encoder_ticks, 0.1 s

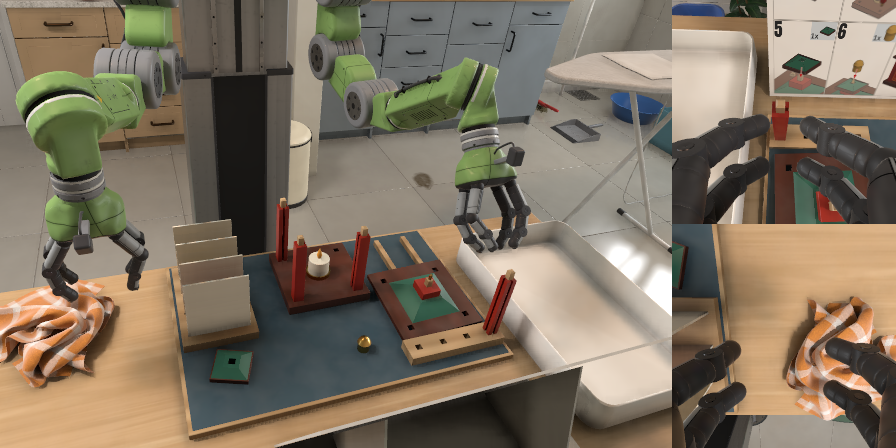R joints 14 15 77 19 124 143 -162, 578 -322 153, 0 0 -100, 2 -100 0, 62, tips 18 -39 147, 18 39 147, -18 39 146, -18 -39 147. L joints 9 -2 64 62 38 -102 114, 673 266 185, 64 -1 -77, 0 -100 1, 22, tips 18 19 146, 18 -19 147, -18 -19 147, -18 19 147. Torso joints 666. Base. Camera 1200 -235 679, -75 31 -59, 33 94 8
2208,2223,2918,2263,3455,3676,209,62,18,-39,147,18,39,147,-18,39,146,-18,-39,147,2154,2031,2775,2750,2480,891,3343,22,18,19,146,18,-19,147,-18,-19,147,-18,19,147,666,0,0,2048

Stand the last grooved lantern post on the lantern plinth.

2208,2223,2919,2262,3455,3676,208,62,18,-39,147,18,39,147,-18,39,146,-18,-39,147,2156,2042,2760,2742,2468,911,3332,22,18,19,146,18,-19,147,-18,-18,147,-18,18,147,666,0,0,2048
